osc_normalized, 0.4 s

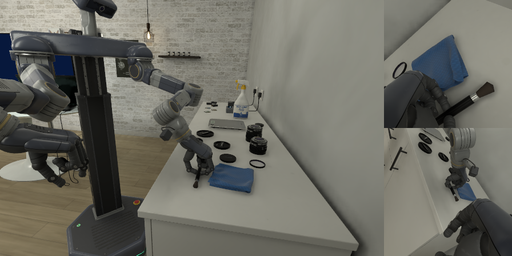R 619 -166 119, -1 18 -98, -7 98 18, 13, tips 15 27 124, 15 67 126, 7 44 74, -10 40 66, -22 39 60. L 616 185 -1, 1 1 -100, -71 -71 -2, 1, tips 18 -34 106, 19 -57 108, 6 -44 68, -10 -40 61, -21 -40 55. Camera 1041 -164 346, -77 56 -31, 58 81 3

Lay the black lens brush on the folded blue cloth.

[0.000, 0.000, 0.000, 0.000, 0.000, 0.000, 0.74, 0.000, 0.000, 0.000, 0.000, 0.000, 0.000, 0.000, 0.000, 0.000, 0.000, 0.000, 0.000, 0.000, 0.000, 0.000, -0.001, -0.001, 0.079, 0.000, 0.000, 0.000, 1.00, 0.000, 0.000, 0.000, 0.000, 0.000, 0.000, 0.000, 0.000, -0.013, 0.000, 0.000, 0.000, -0.002, -0.005, -0.007]
